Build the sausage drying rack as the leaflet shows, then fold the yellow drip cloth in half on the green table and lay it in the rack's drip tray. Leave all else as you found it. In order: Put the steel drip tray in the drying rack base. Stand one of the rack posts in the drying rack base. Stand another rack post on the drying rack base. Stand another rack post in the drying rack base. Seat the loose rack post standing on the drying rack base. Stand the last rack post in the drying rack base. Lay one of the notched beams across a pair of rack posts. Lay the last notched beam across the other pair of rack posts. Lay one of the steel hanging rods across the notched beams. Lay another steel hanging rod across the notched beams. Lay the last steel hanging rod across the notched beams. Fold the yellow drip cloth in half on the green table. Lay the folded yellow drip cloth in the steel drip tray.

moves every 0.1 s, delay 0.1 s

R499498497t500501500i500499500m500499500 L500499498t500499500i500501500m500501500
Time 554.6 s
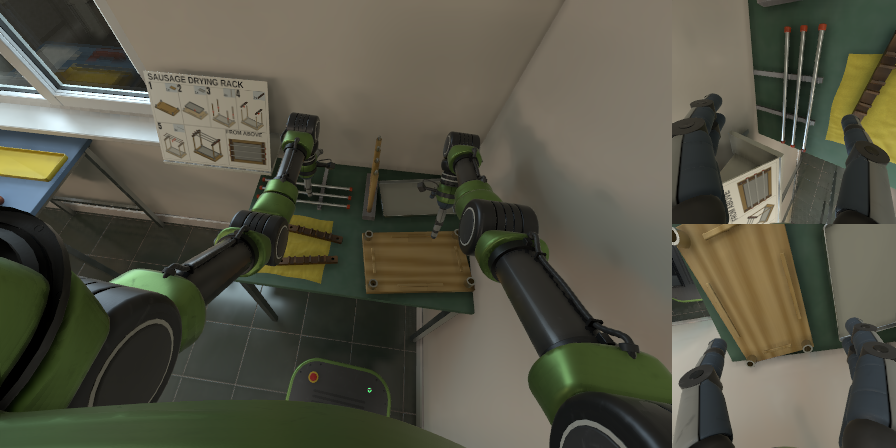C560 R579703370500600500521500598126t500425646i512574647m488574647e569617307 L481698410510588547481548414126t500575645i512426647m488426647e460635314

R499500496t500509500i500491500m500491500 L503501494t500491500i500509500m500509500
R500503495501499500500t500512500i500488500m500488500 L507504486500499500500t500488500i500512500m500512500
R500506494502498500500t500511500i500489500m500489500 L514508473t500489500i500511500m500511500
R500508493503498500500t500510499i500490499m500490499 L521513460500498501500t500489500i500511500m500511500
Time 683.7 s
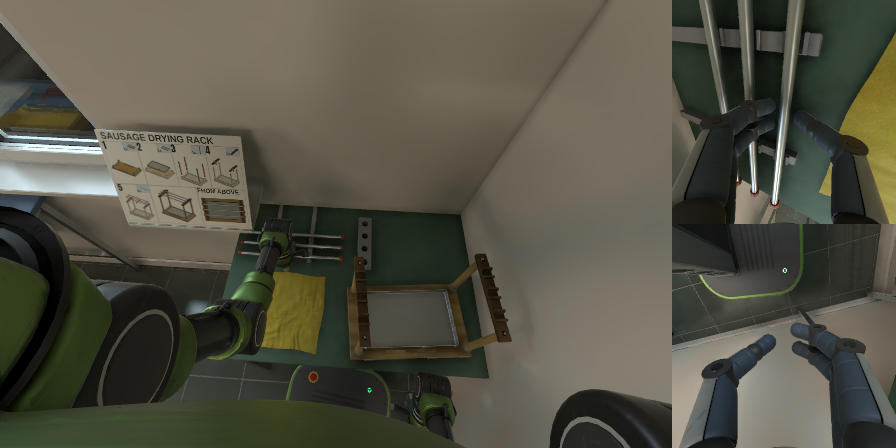C560 R556773236501600507521493597016t500482645i512516646m488516646e547652193 L457755359503592539493539408020t500520646i512482647m488483647e450657277

Lt500495500i500505500m500504500
Lt500495500i500505500m500505500
Lt500499500i500505500
Lt500495497i500504498m500504498
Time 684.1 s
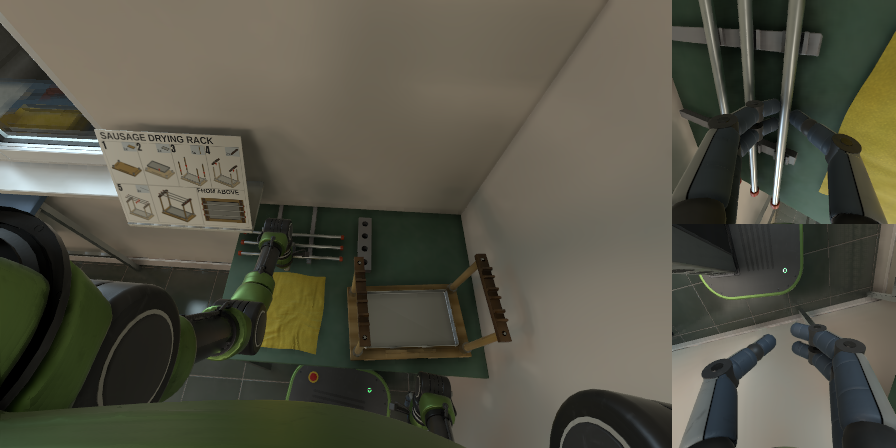C560 R556773236501600507521493597016t500482645i512516646m488516646e547652193 L457754359503592539493539408009t500514646i512488647m488488647e450657277

Lt500485493i500511495m500511495
Lt500476487i500517491m500517491
Lt500475487i500519491m500518491
Lt500476487m500519491
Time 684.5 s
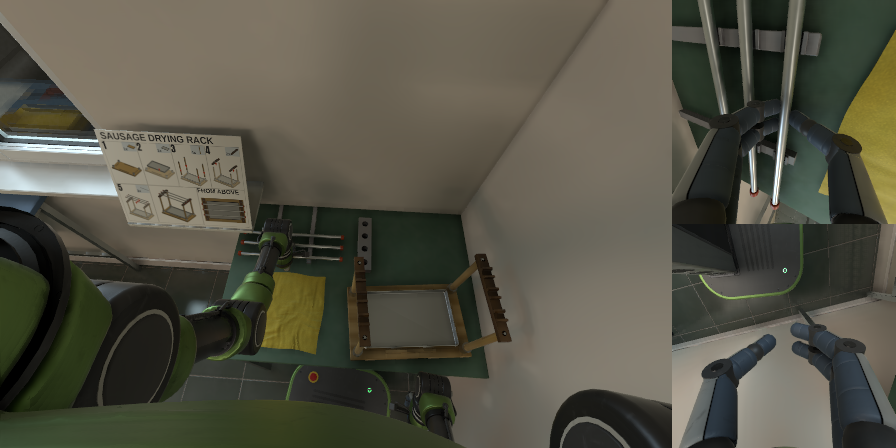C560 R556773236501600507521493597016t500482645i512516646m488516646e547652193 L457755359503592539493539408006t500512644i512489646m488489646e450657277

Li500519491
hold
hold
L500492499503500500500
L502483499506500500500
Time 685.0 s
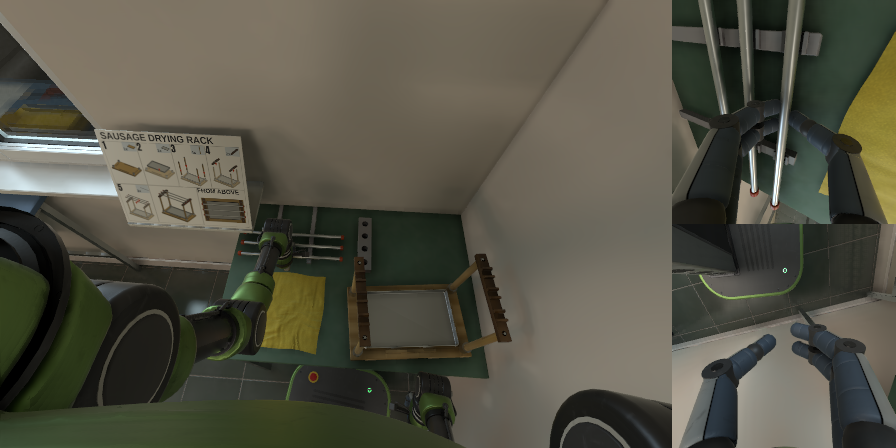C560 R556773236501600507521493597016t500482645i512516646m488516646e547652193 L457755359503592539493539408006t500512644i512489646m488489646e450657277

L512473500509500499500
L525465501511499499500
L541463502509498498500
L552464503507498498500
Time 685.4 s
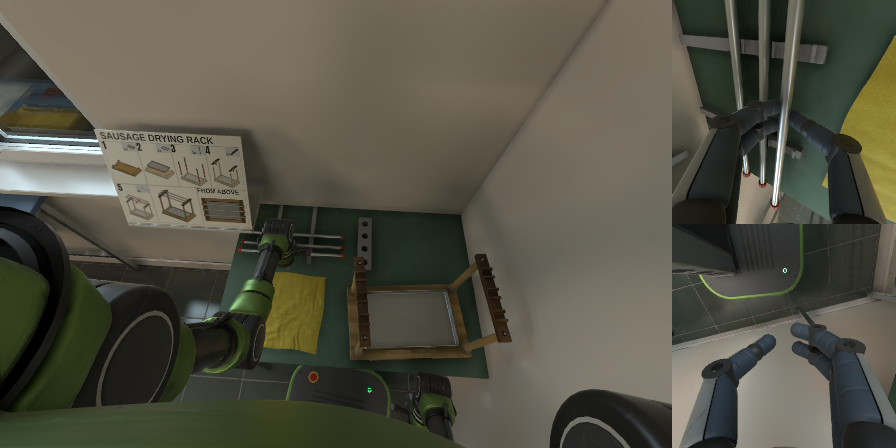C560 R556773236501600507521493597016t500482645i512516646m488516646e547652193 L460748360503589546494546412006t500512644i512489646m488489646e449659270

L559465504505498497500
L561465505505498497500
L560462506504498498500
L558460507504498499500
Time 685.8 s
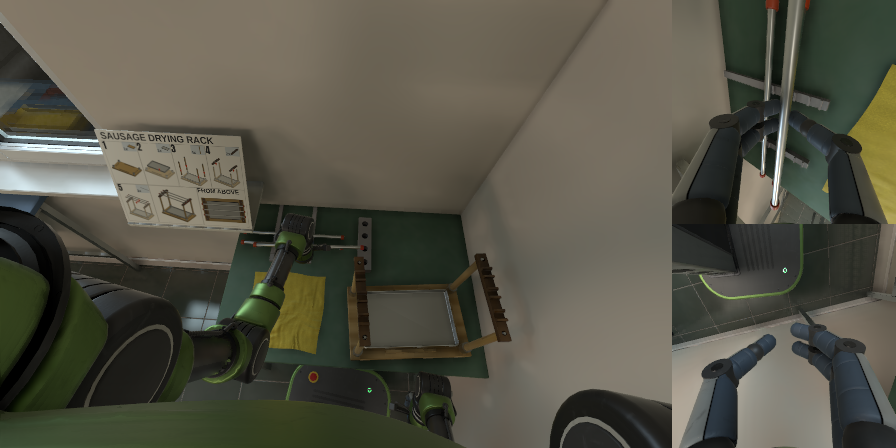C560 R556773236501600507521493597016t500482645i512516646m488516646e547652193 L478736361504585552497553415006t500512644i512489646m488489646e451659267

L556456507505498500500
L554454506505498500500
L552452504506498501500
L551451502506498501500
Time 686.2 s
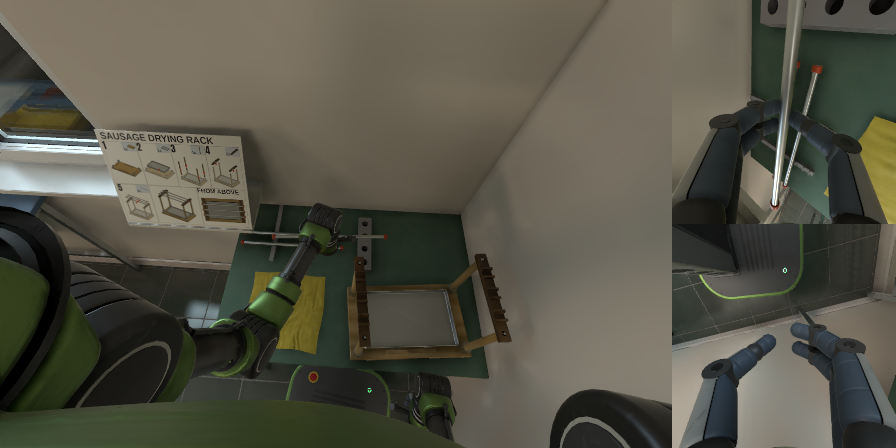C560 R556773236501600507521493597016t500482645i512516646m488516646e547652193 L496723363503582557500557418006t500512644i512489646m488489646e456658270

L551452497507498502500
L552453493508498502500
L552454485509498502500
L550456478510498501500
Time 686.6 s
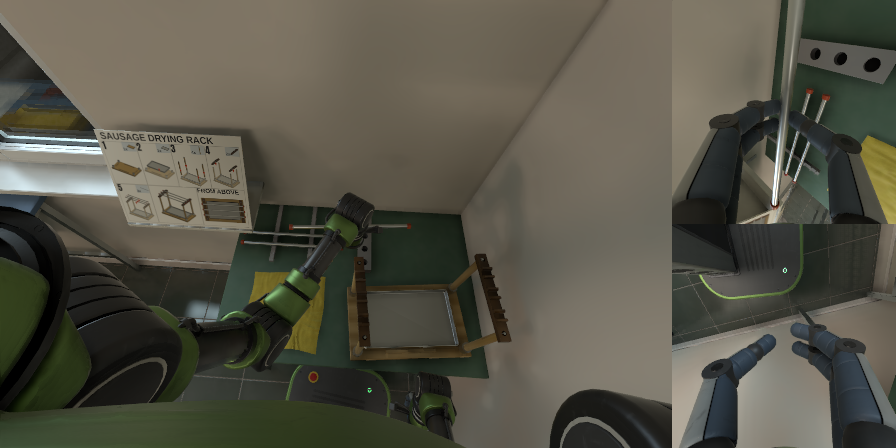C560 R556773236501600507521493597016t500482645i512516646m488516646e547652193 L513707363500578563500563422006t500512644i512489646m488489646e462657273

L548458470511499501500
L545460463512499501500
L542463456513500501500t500477488i500520490
L539466451513500500500
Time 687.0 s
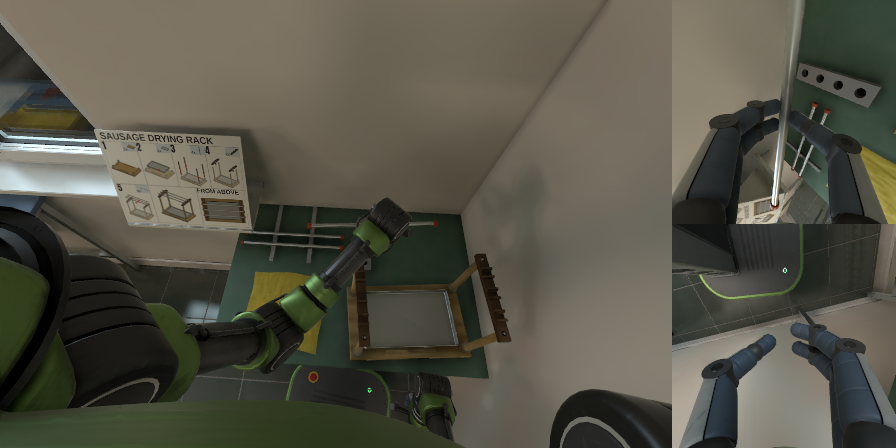C560 R556773236501600507521493597016t500482645i512516646m488516646e547652193 L529693355497570572500572430006t500512644i512489646m488489646e467656271

L537469447513500500500
L536471446513500499500
L536475444513500499500
L535480443513501499500
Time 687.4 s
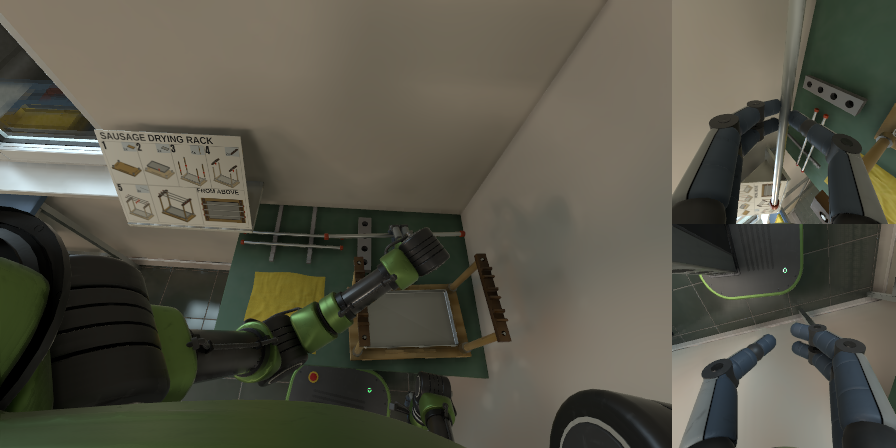C560 R556773236501600507521493597016t500482645i512516646m488516646e547652193 L542682339497558581500581442006t500512644i512489646m488489646e470657266

L534487443512501500500
L530494446511501500500
L522502457508501500500
L513508471
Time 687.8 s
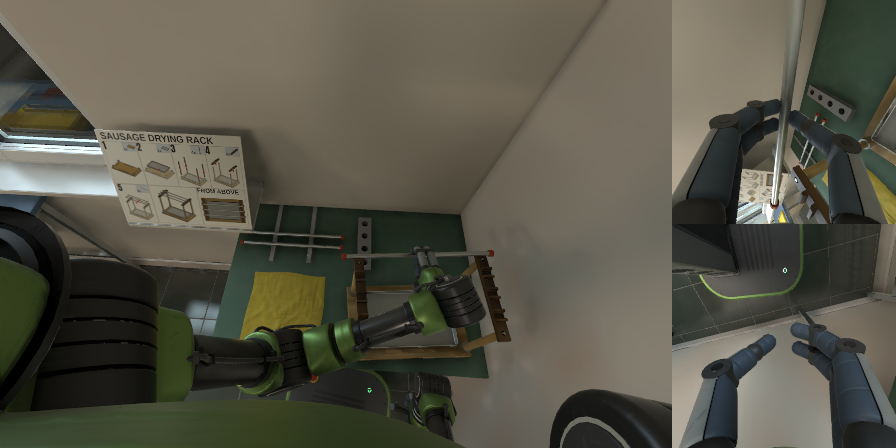C560 R556773236501600507521493597016t500482645i512516646m488516646e547652193 L553677321497546589500589454006t500512644i512489646m488489646e473656260

L506509484
L502507493501500499500
L500503497
hold
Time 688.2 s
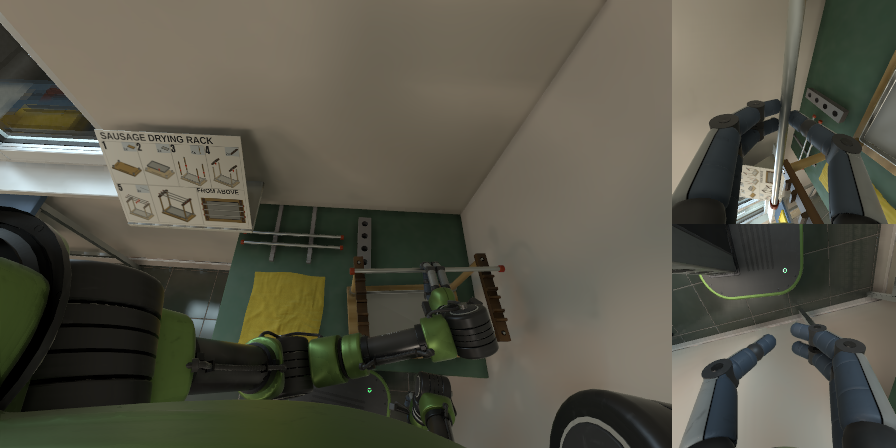C560 R556773236501600507521493597016t500482645i512516646m488516646e547652193 L557679314498543590500590457006t500512644i512489646m488489646e474656258

hold
Lt500478489m500520490
hold
hold
L498500500
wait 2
L498499500
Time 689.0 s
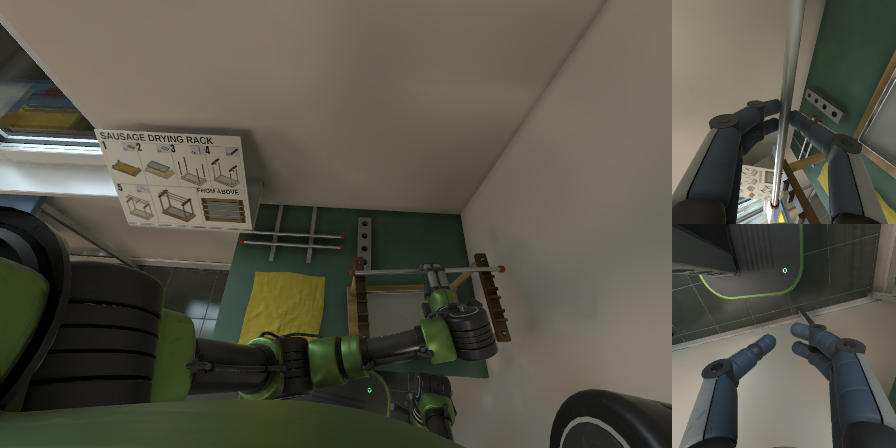C560 R556773236501600507521493597016t500482645i512516646m488516646e547652193 L557680314498542591501591458006t500512644i512490646m488489646e474656258

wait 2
L499504500
L499509500
L499512500
L499513500t500483493i500515493m500515493
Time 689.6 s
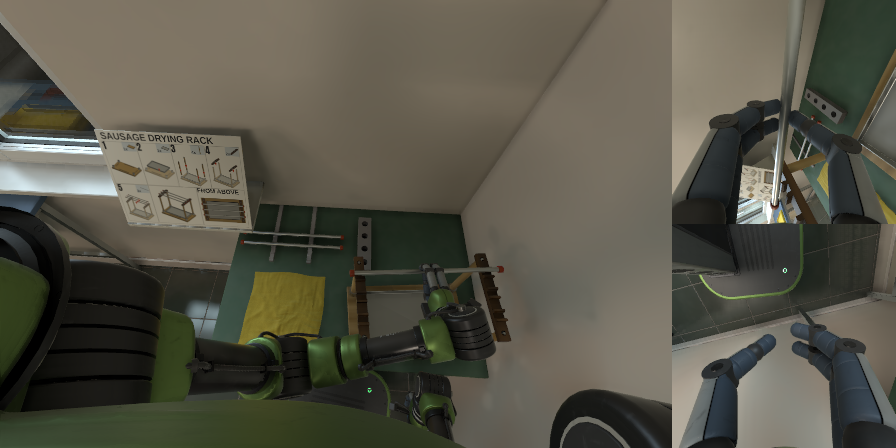C560 R556773236501600507521493597016t500482645i512516646m488516646e547652193 L557681314498542591501591458006t500512644i512490646m488489646e474656258

L499512499t500494498i500505498m500505498
L499511499t500501500i500499500m500499500
Lt500502500i500498500m500498500
Li500498500m500498500
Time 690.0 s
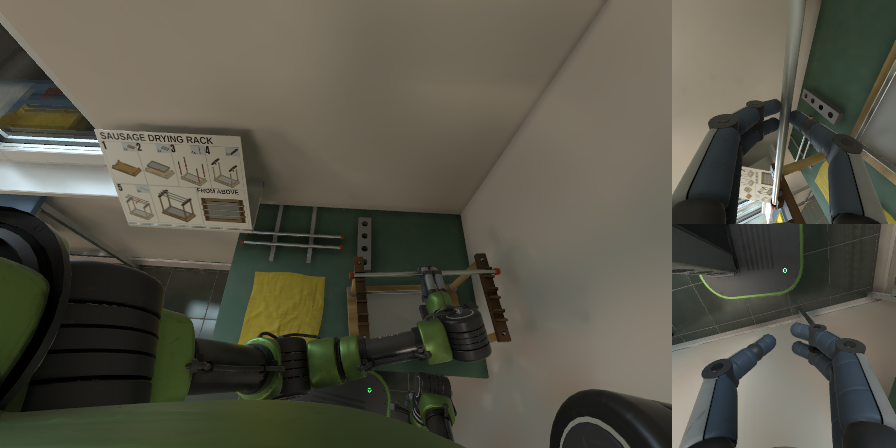C560 R556773236501600507521493597016t500482645i512516646m488516646e547652193 L557685314498542591501591458009t500514645i512488646m488488646e473656258

L499501500500501500500
Lt500500499
hold
hold
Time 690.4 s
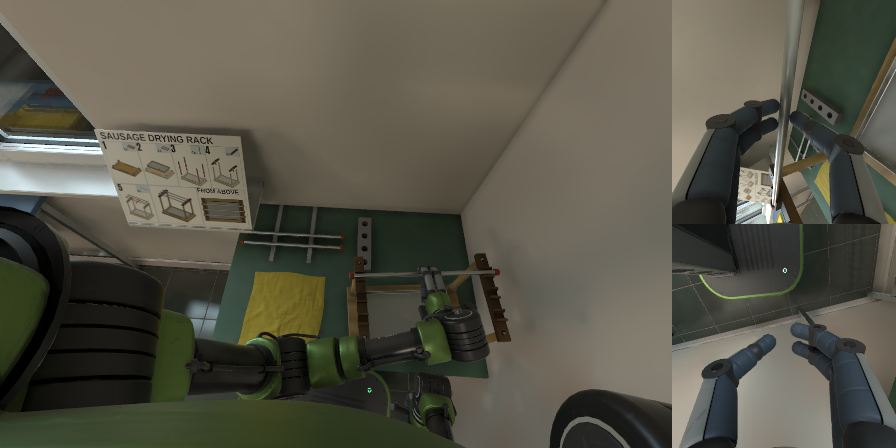C560 R556773236501600507521493597016t500482645i512516646m488516646e547652193 L557686314499542591500591458012t500515644i512487647m488487646e473656258

Lt500499500
L499497494t500504501i500494500m500494500
L499492485t500505501
L496483483499500500500t500505501
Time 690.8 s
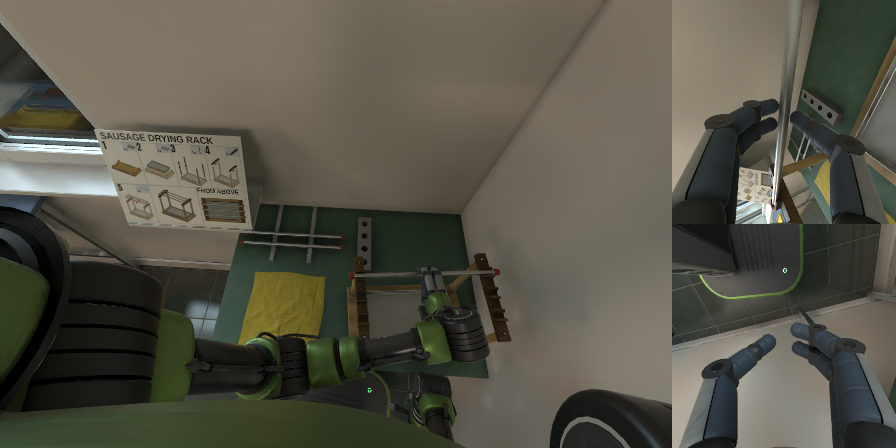C560 R556773236501600507521493597016t500482645i512516646m488516646e547652193 L557686313499542591500591458015t500516645i512484646m488484646e473656258

L490472491496500499500i500497500
L481465509494500497500t500502500
L472464531492500495500m500499500
L465470548491500495500t500501500
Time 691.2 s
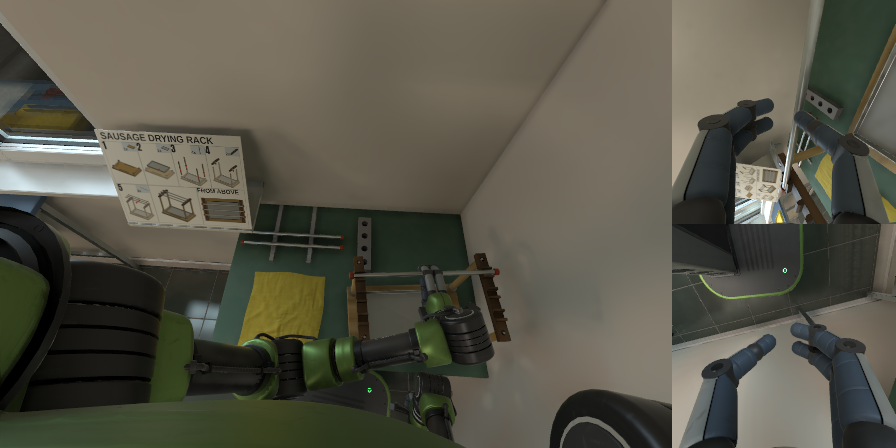C560 R556773237501600507521493597016t500482645i512516646m488516646e547652193 L554677312500546589502589454023t500520645i512480647m488481646e471657258

L461479558491500495500
L460491561491500497500
L459504561491500499500
L459515558490500501500
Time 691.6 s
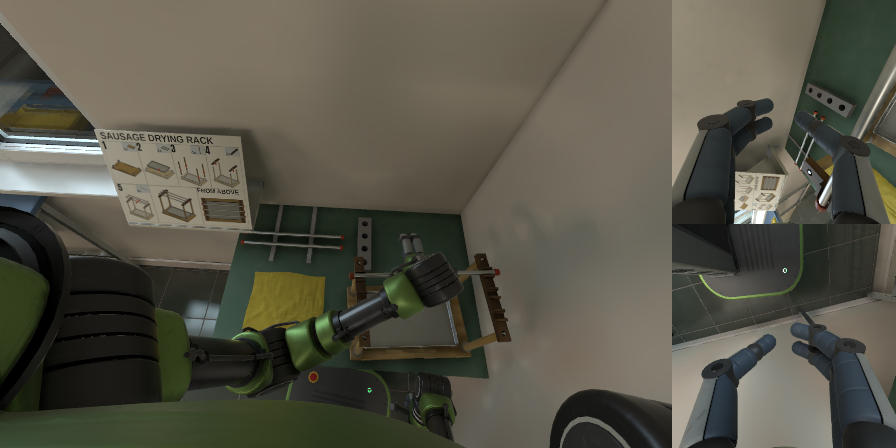C560 R556773236501600507521493597016t500482645i512516646m488516646e547652193 L542671330503556583506583444024t500521645i512480647m488480646e467658261

L458524555490500502500
L456530550490501502500
L454535546490501502500
L451538540490501502500
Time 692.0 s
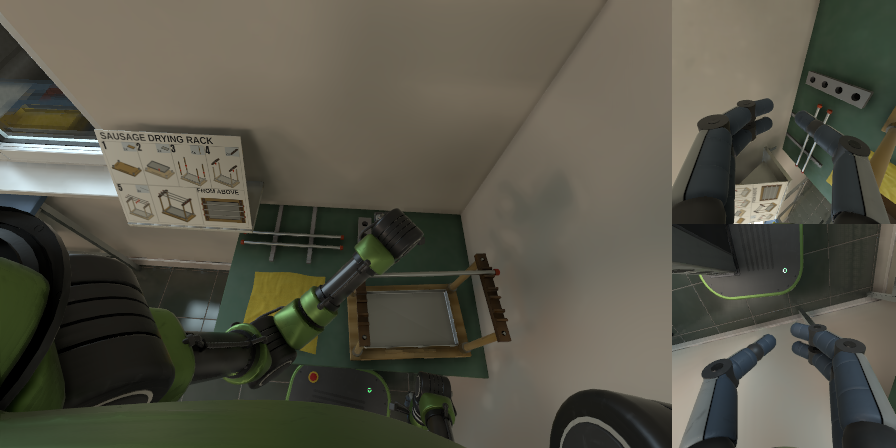C560 R556773236501600507521493597016t500482645i512516646m488516646e547652193 L529679348502565576504576435024t500521645i512480647m488480646e463658266

L450540535490501502500
L448543529491501502500
L447545524492502502500
L447547519492502502500
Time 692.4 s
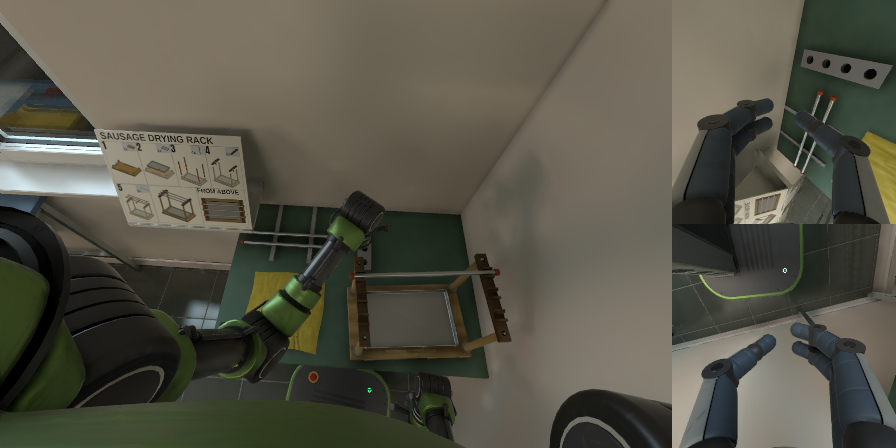C560 R556773236501600507521493597016t500482645i512516646m488516646e547652193 L513693359501573568501568427024t500521645i512480647m488480646e460658268

L447549515493502502500
L448550512493502501500
L448551509493502501500
L447552507493502501500
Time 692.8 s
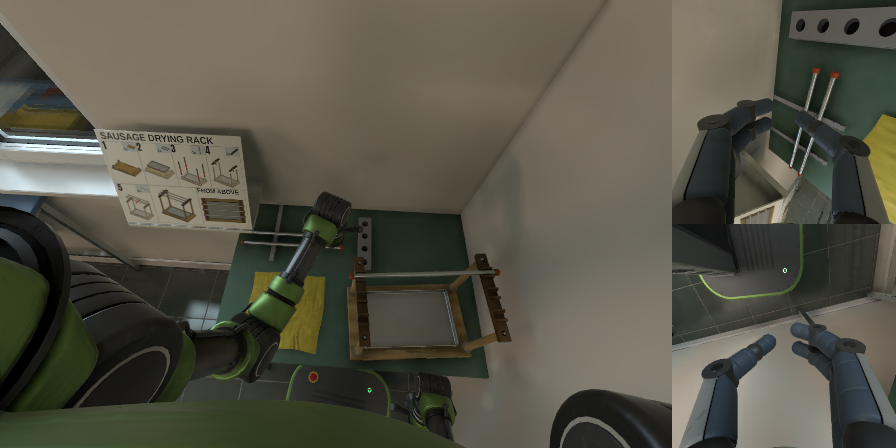C560 R556773236501600507521493597016t500482645i512516646m488516646e547652193 L496709365502579562498562421024t500521645i512480647m488480646e455659268

L447552506493502501500
L447551507494502501500
L447550507494502501500
L447548507494502501500
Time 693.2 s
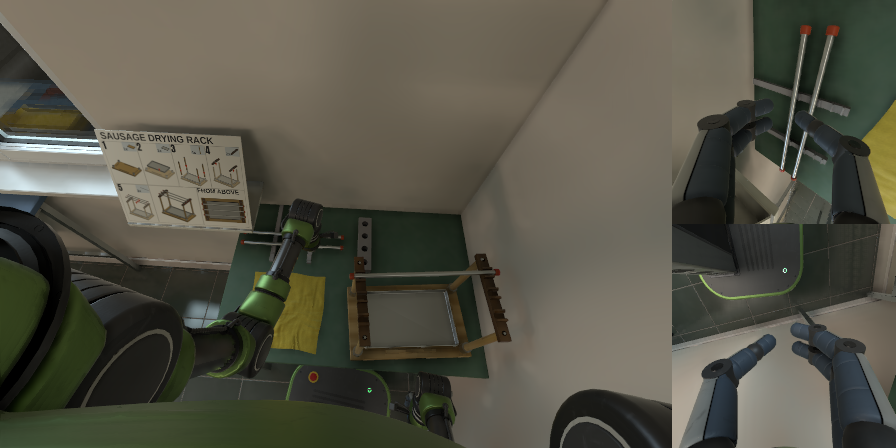C560 R556773236501600507521493597016t500482645i512516646m488516646e547652193 L479727367503583555495556417024t500521645i512480647m488480646e453659269

L448547506494502500500
L454540504495502500500
L464531502496501500500
L476520501
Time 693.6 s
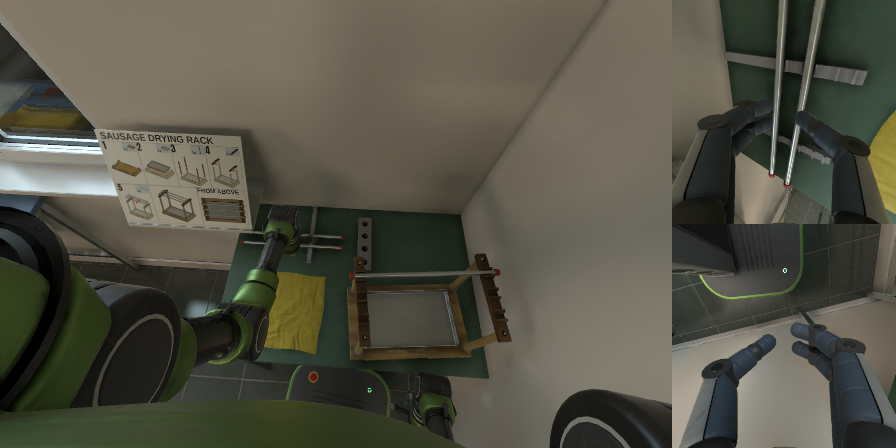C560 R556773236501600507521493597016t500482645i512516646m488516646e547652193 L463742370504587550493550414024t500521645i512480647m488480646e451658275

L486511500
hold
hold
hold
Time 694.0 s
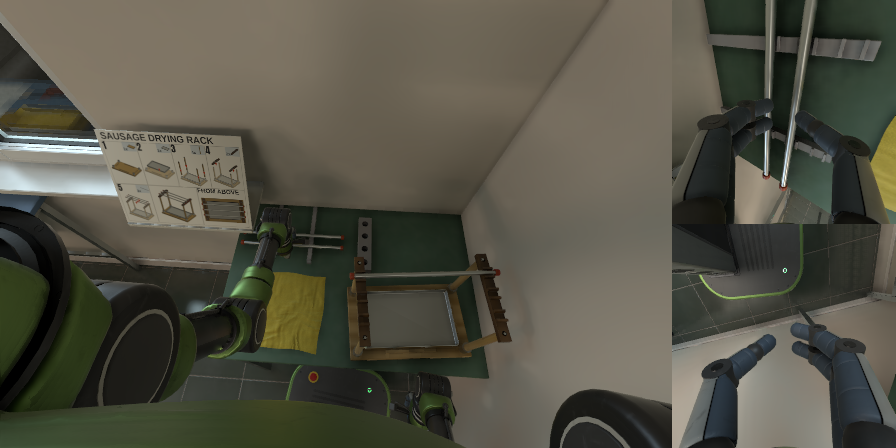C560 R556773236501600507521493597016t500482645i512516646m488516646e547652193 L458746370504587549493549413024t500521645i512480647m488480646e450657278

hold
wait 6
L501505500498500500500t500499500i500502500m500501500
L502511501496500500500t500494498i500505499m500505499
L502516502494500501500t500498500i500502500m500502500
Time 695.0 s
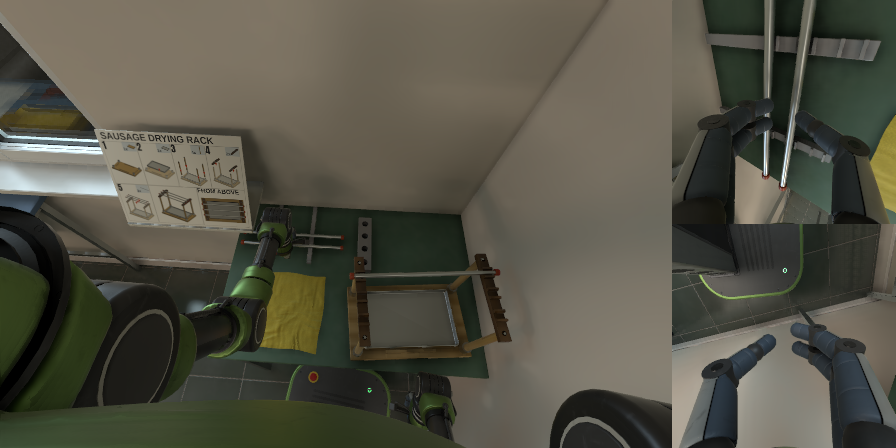C560 R556773236501600507521493597016t500482645i512516646m488516646e547652193 L458747370504588548493548412023t500521645i512481647m488480646e450657279

L502518502493500501500t500493498i500506498m500506498
L501517501493500501500t500502501i500498500m500499500
L500515501494500500500m500498501
L500509500i500497501
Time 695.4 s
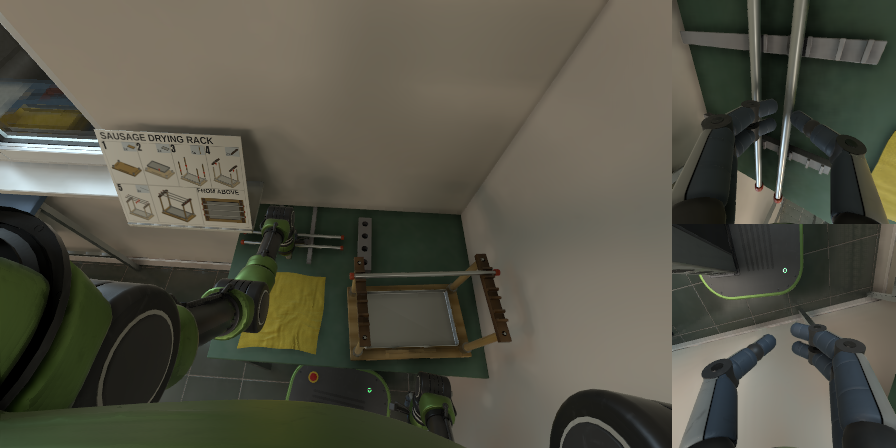C560 R556773236501600507521493597016t500482645i512516646m488516646e547652193 L459753370503591541493541409016t500517644i512484646m488484645e451654287

hold
L500501499
Lt500497500i500503500m500504500
Lt500496500i500504500m500505500
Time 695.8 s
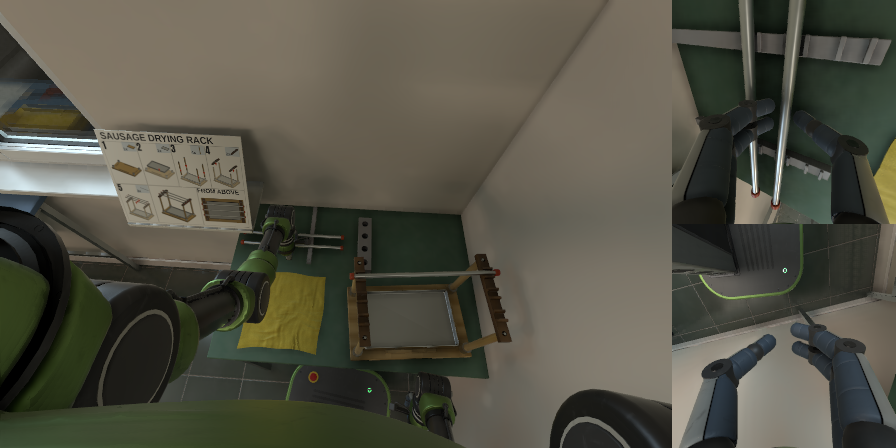C560 R556773236501600507521493597016t500482645i512516646m488516646e547652193 L459754371503592539493539408021t500519645i512482646m488482647e451652291

L500499499t500496500i500504500m500506500
Lt500496500i500504500m500506500
Lt500496500i500504500m500506500
Lt500496500i500504500m500506499
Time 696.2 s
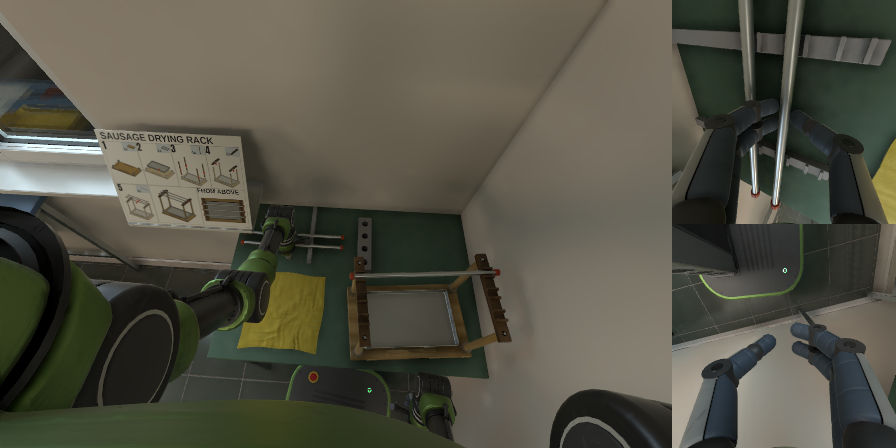C560 R556773236501600507521493597016t500482645i512516646m488516646e547652193 L459754371503592539493539408011t500515645i512486646m488488647e451652291

Lt500501500i500505500m500501499
Lt500496498i500503499m500505498
Lt500486494i500510496m500512495
Lt500476488i500516492m500519492
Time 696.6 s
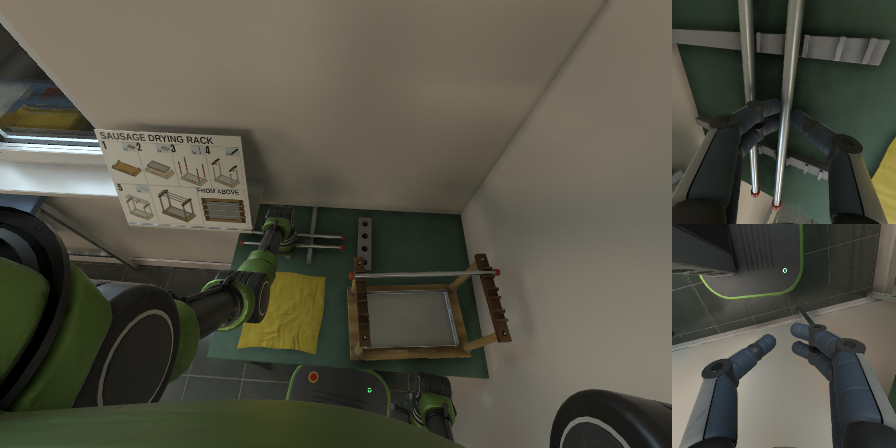C560 R556773236501600507521493597016t500482645i512516646m488516646e547652193 L459754371503592539493539408009t500514645i512489647m488489647e451652291

Lt500474486i500518491m500521490
hold
Lt500476487
Li500519491
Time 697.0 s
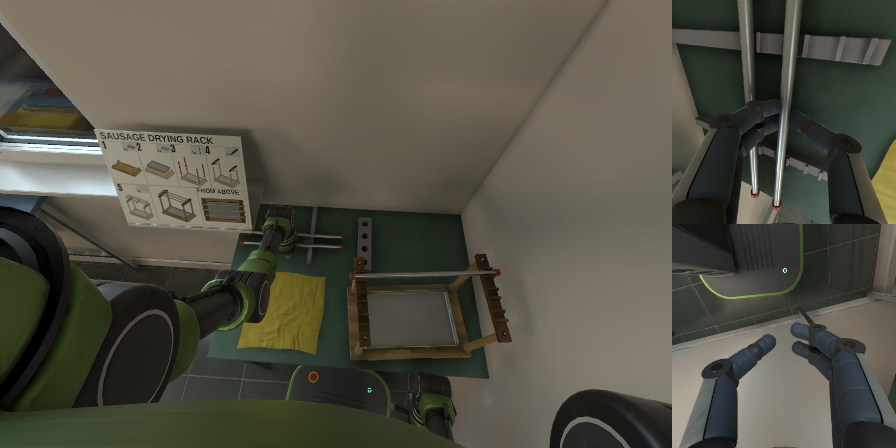C560 R556773236501600507521493597016t500482645i512516646m488516646e547652193 L459755370503592539493539408006t500512644i512489646m488490647e451652291

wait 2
L500492499503500500500
L502483498506499500500
L512472497509499499500
L525464495510499498500
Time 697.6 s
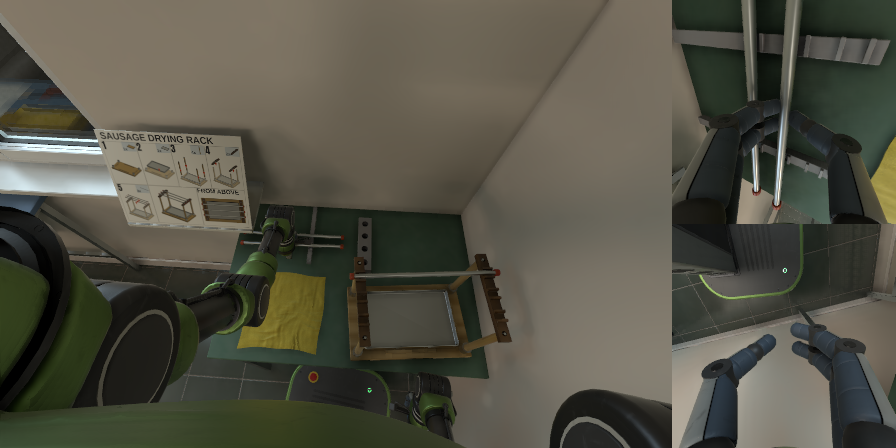C560 R556773236501600507521493597016t500482645i512516646m488516646e547652192 L459753370503591541493541409006t500512644i512489646m488490647e451653288

L541461493509498497500
L552461492507498496500
L558462491506498496500
L560461491505498496500
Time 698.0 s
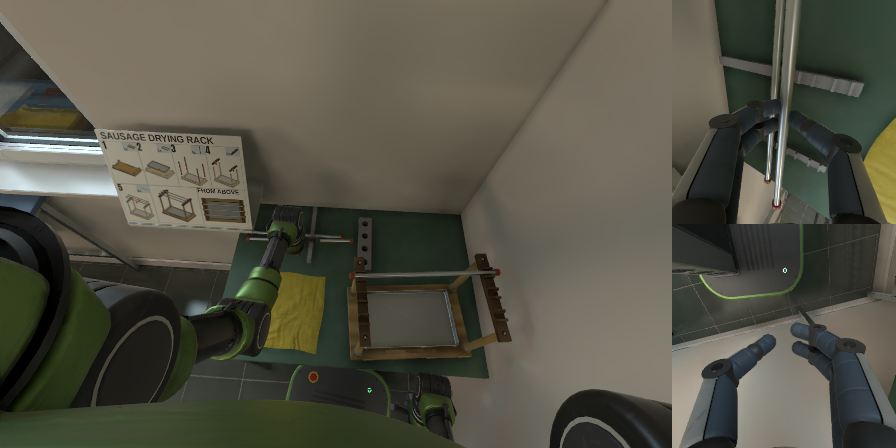C560 R556773236501600507521493597016t500482645i512516646m488516646e547652193 L469741369504587550496550414006t500512644i512489646m488490647e452657276

L558458491505498496500
L555454492505498497500
L551450492505498498500
L548447493505498500500
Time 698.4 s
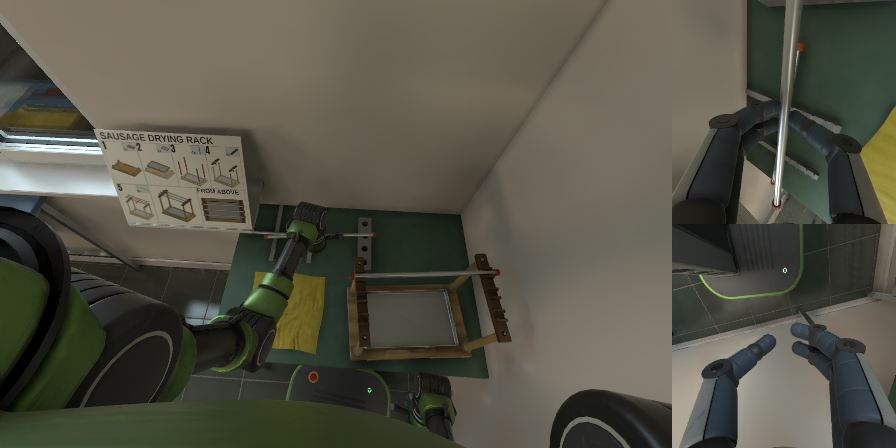C560 R556773236501600507521493597016t500482645i512516646m488516646e547652193 L488728367506583555500555417006t500512644i512489646m488490647e454658271

L545445493505497500500
L544444492506497501500
L543444487507497501500
L543445482508498502500
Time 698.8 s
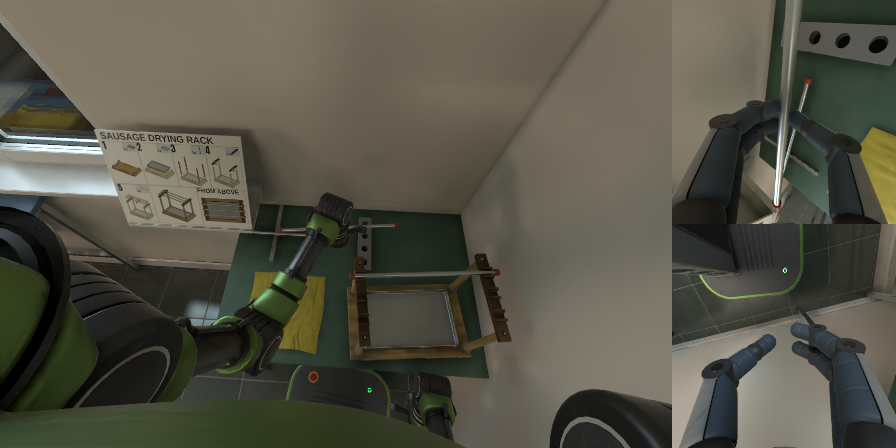C560 R556773236501600507521493597016t500482645i512516646m488516646e547652193 L504710364504580560503560420006t500512644i512489646m488490647e457658271

L543448475509498501500
L543451470509498501500
L543455464510499500500
L543458460511499500500
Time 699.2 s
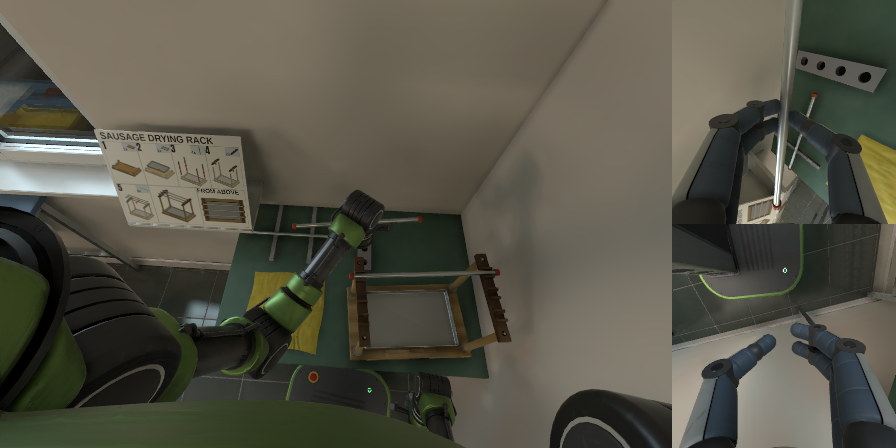C560 R556773236501600507521493597016t500482645i512516646m488516646e547652193 L518693358501574567504567426006t500512644i512489646m488490647e461658269

L541461456512499500500
L540463452512499499500t500477488i500519490
L539467449513500499500
L538471446513500499500
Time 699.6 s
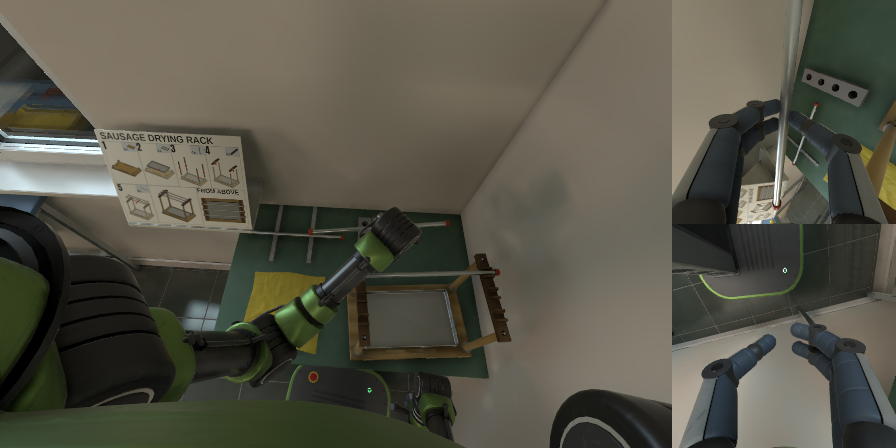C560 R556773236501600507521493597016t500482645i512516646m488516646e547652193 L531680344500565576504576435006t500512644i512489646m488490647e464658266

L537480443514500500500
L536488440514500501500
L535499438513500502500
L533507437513500503500
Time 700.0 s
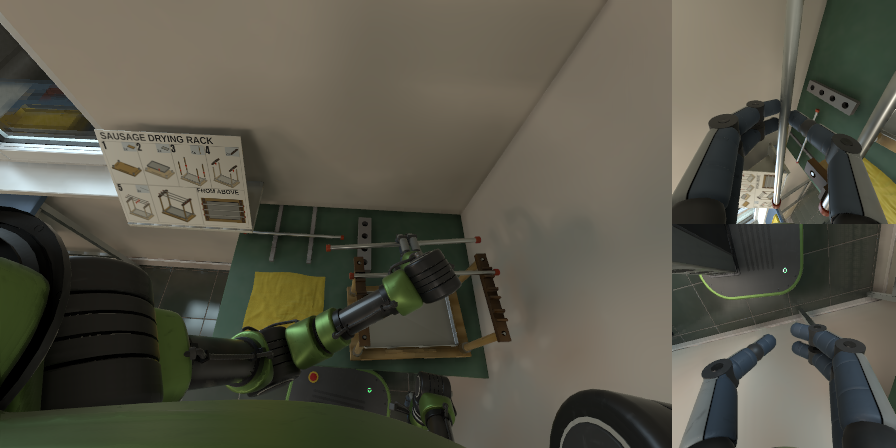C560 R556773236501600507521493597016t500482645i512516646m488516646e547652193 L544672327500553585505585448006t500512644i512489646m488490647e467658261

L530513439512500504500
L527516444512501503500
L520517458509501502500
L512517472506501501500
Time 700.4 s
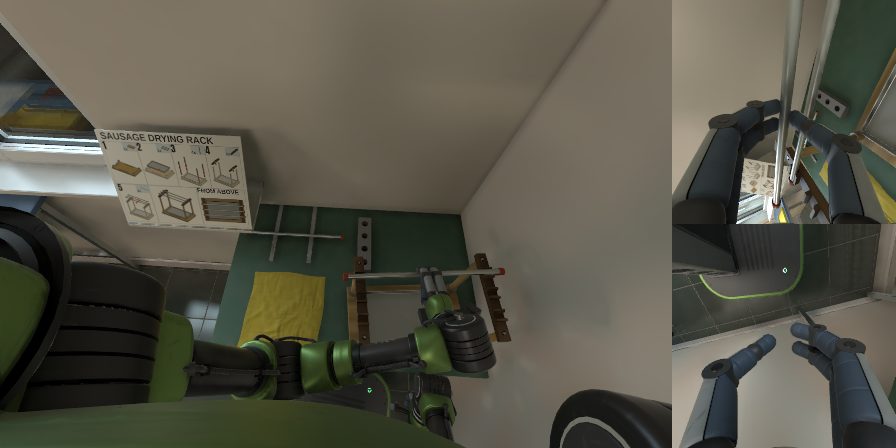C560 R556773236501600507521493597016t500482645i512516646m488516646e547652193 L554675307498540592501592460006t500512644i512489646m488490647e471657256

L505512486
L502508493
L500503498500500500500
hold
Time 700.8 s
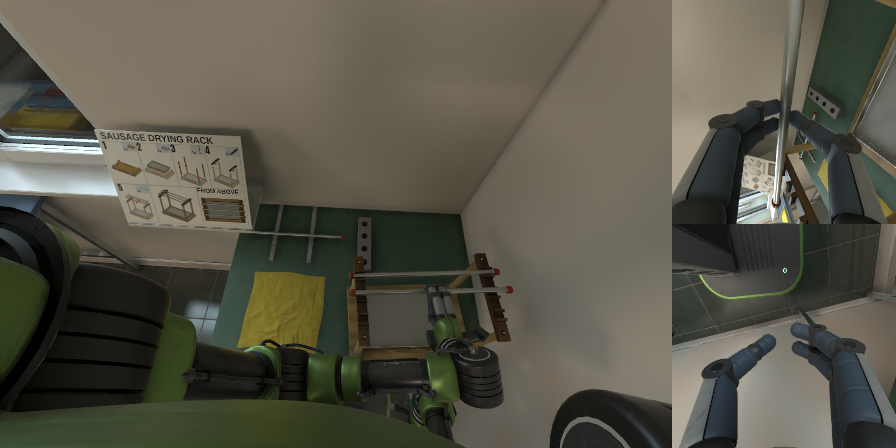C560 R556773237501600507521493597016t500482645i512516646m488516646e547652193 L557679300499534594500594466006t500512644i512489646m488490647e473657254

hold
hold
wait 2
L497500500
hold
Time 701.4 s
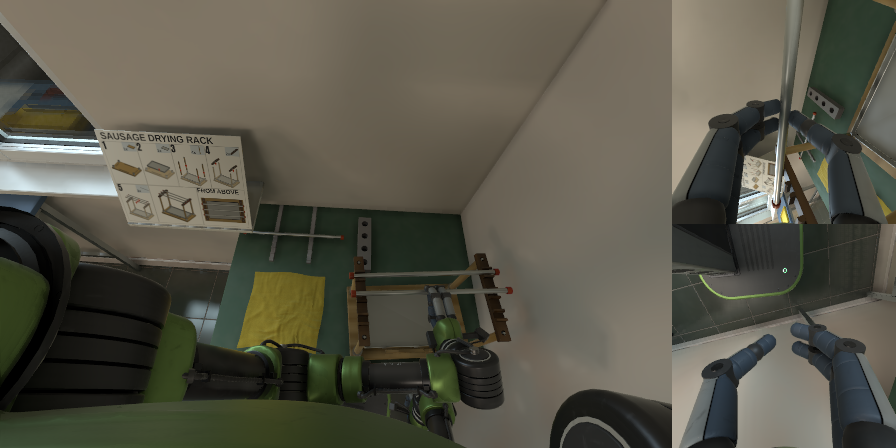C560 R556773236501600507521493597016t500482645i512516646m488516646e547652193 L558680300498534594500594466006t500512644i512489646m488490647e473656254

hold
hold
L499499500
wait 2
L499504500
L499509500
L499512500501500499500
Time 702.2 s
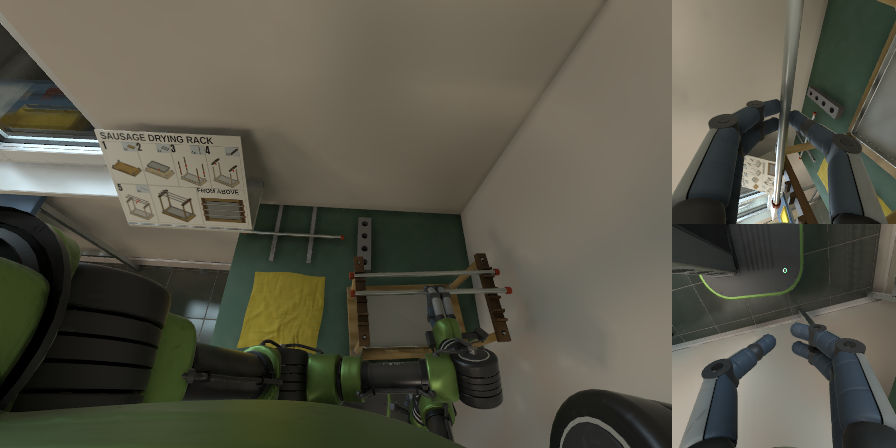C560 R556773236501600507521493597016t500482645i512516646m488516646e547652193 L557680300498534594500594466006t500512644i512489646m488490647e473657254

L499512500t500483492i500515493m500516493
L499512500t500494498i500505498m500506498
L499511500500500500500t500501500i500499500m500499500
Lt500502500i500498500m500498500
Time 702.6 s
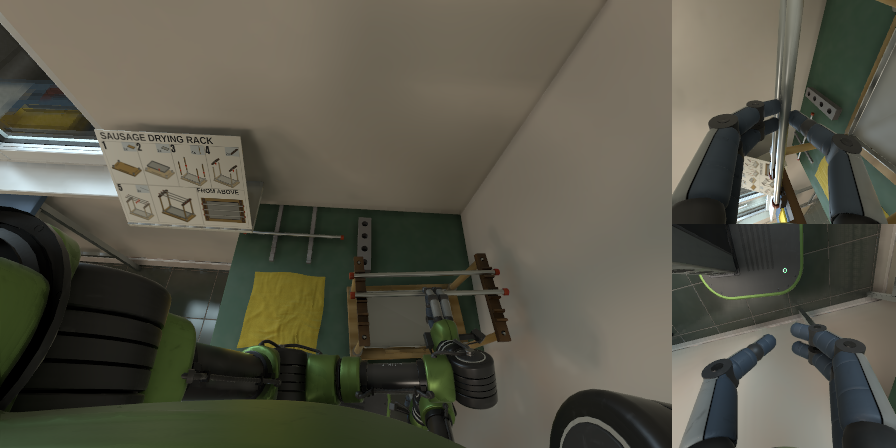C560 R556773236501600507521493597016t500482645i512516646m488516646e547652193 L557684300498534594501594466007t500513645i512489646m488490647e472657254

Lt500502500i500497500m500497500
L499501500
hold
Lt500500499
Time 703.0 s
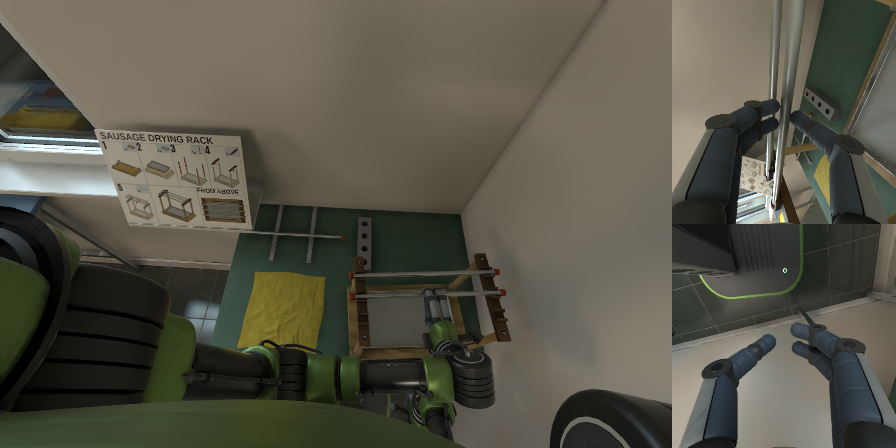C560 R556773236501600507521493597016t500482645i512516646m488516646e547652193 L557686300499534594500594466012t500516645i512486646m488487647e472657254

Lt500499500i500499500m500497500
Lt500501500i500499500
Lt500501501
L499497495t500505501i500495501m500495500
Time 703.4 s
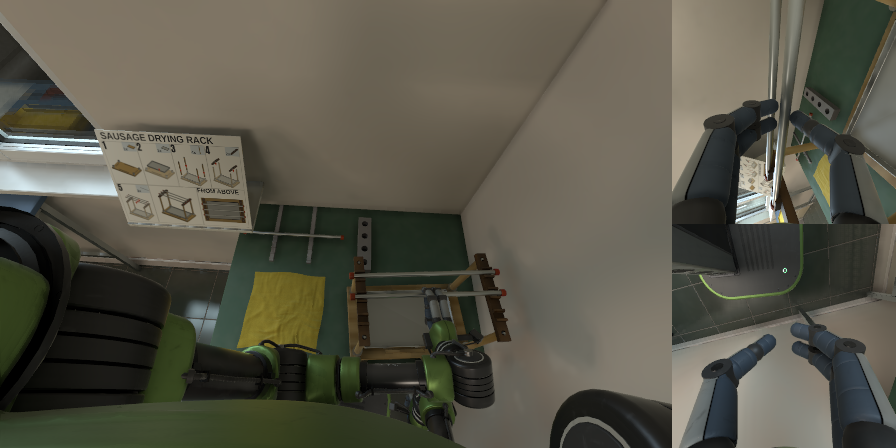C560 R556773236501600507521493597016t500482645i512516646m488516646e547652193 L557686300499534594500594466014t500515645i512485646m488485647e472657254

L499494486
L497486483499500499500t500504500i500496500
L494475488496500498500
L488466505494500497500
